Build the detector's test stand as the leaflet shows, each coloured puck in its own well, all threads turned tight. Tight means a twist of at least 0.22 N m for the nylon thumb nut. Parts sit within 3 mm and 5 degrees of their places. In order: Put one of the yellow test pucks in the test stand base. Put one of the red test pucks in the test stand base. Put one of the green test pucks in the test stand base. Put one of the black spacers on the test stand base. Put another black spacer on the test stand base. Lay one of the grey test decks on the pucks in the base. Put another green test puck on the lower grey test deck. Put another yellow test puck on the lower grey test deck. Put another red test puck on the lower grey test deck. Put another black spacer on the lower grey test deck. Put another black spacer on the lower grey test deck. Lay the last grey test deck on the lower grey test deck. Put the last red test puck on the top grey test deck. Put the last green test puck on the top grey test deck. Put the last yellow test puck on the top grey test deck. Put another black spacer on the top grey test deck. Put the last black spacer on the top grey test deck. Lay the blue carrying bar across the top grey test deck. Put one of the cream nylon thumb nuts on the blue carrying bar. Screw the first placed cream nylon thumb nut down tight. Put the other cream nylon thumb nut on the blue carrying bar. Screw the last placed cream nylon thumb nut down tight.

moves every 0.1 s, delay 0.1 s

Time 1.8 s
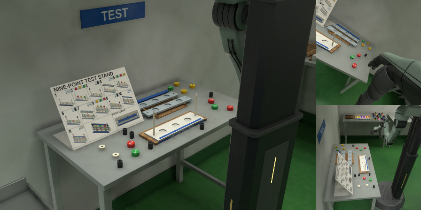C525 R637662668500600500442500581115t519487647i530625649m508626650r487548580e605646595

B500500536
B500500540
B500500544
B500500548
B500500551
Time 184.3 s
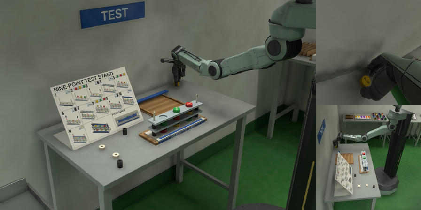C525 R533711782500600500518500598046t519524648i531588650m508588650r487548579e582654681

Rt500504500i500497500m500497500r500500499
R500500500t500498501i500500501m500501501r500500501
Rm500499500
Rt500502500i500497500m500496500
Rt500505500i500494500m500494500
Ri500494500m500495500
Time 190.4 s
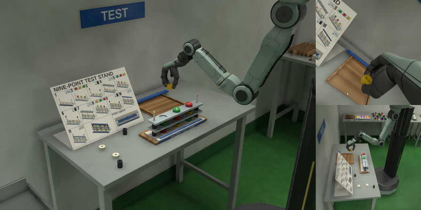C525 R519679687500600501428500569028t520532648i531579650m508579650r487551567e605664629

R491501447499484500500
R491502446499484500500
R491502447499484500500
R491501447499484500500
R492501447499484500500
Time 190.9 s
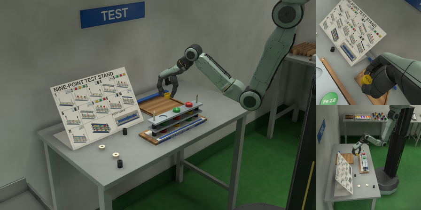C525 R514679658500600501410500545028t520532648i531579650m508579650r487551567e611666620

R492501448498484500500
R492502450498485499500
R492503455499486500500
R493505461499489500500
R495507469499493500500
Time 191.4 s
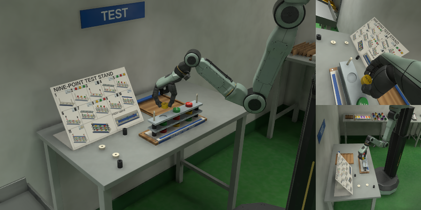C525 R510681631500600501402500518028t520532648i531579650m508579650r487551567e612667614

R496508478499496500500
R498509488
R499509494
hold
R500501500
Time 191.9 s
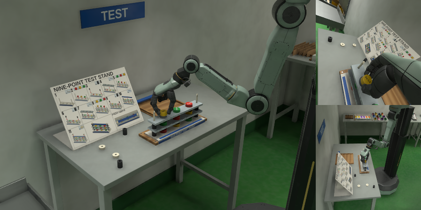C525 R509685622501600500401501513028t520532648i531579650m508579650r487551567e614668612

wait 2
R500501500t502514497m499492497
R500503500
R499505499
R499505499
R500505500
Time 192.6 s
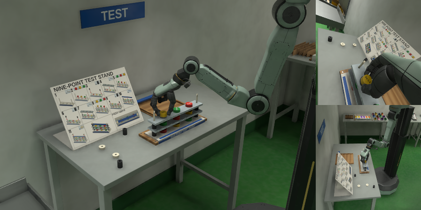C525 R509687622501600500401501513028t520532648i531579650m507578650r487551567e615668612

R500504500
R500504500
hold
hold
R500495500
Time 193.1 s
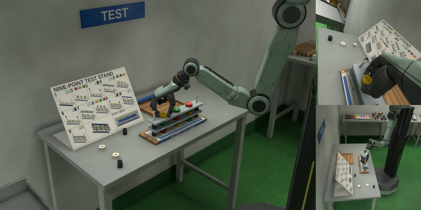C525 R509688622500600500401500513028t520532648i531578650m507578650r487551567e616668612

R500490500
R500491500
hold
hold
hold
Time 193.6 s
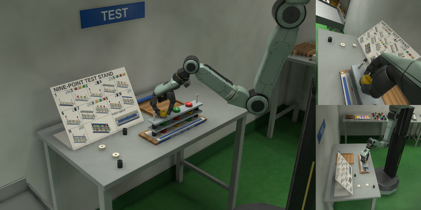C525 R509685622501600500401501513028t520532649i531578650m507578650r487551567e614668612

R500501501
R500503501
R500505500
R500505500t500515496i499494498
R500505500
R500505500
